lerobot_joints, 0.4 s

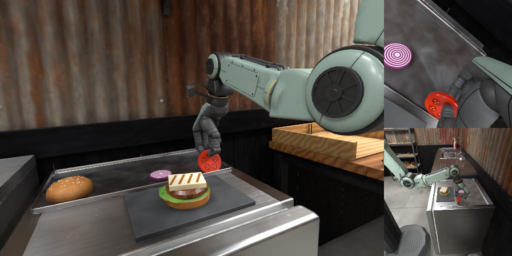R joints 8 21 87 1 -89 -2, 644 -61 48, -30 3 -96, 95 -10 -30, 1, tips 23 41 129, 24 71 131, 8 52 90, -13 48 80. Torso joints 733. Camera 140 284 240, 86 -49 -16, -50 -86 -4
{"j1.pos": 8.2, "j2.pos": 21.3, "j3.pos": 87.1, "j4.pos": 0.5, "j5.pos": -88.6, "j6.pos": -2.3, "grip.pos": 1, "thumb_x.pos": 22.6, "thumb_y.pos": 41.2, "thumb_z.pos": 128.8, "index_x.pos": 24.4, "index_y.pos": 70.9, "index_z.pos": 130.6, "middle_x.pos": 8.1, "middle_y.pos": 52.3, "middle_z.pos": 89.7, "ring_x.pos": -13.4, "ring_y.pos": 48.4, "ring_z.pos": 79.7, "t1.pos": 732.5}

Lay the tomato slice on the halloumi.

{"j1.pos": 8.2, "j2.pos": 20.9, "j3.pos": 88.1, "j4.pos": 0.5, "j5.pos": -89.2, "j6.pos": -2.3, "grip.pos": 1, "thumb_x.pos": 22.5, "thumb_y.pos": 40.6, "thumb_z.pos": 128.7, "index_x.pos": 24.7, "index_y.pos": 68.9, "index_z.pos": 130.6, "middle_x.pos": 7.1, "middle_y.pos": 52.3, "middle_z.pos": 89.6, "ring_x.pos": -13.4, "ring_y.pos": 48.4, "ring_z.pos": 80.7, "t1.pos": 732.6}
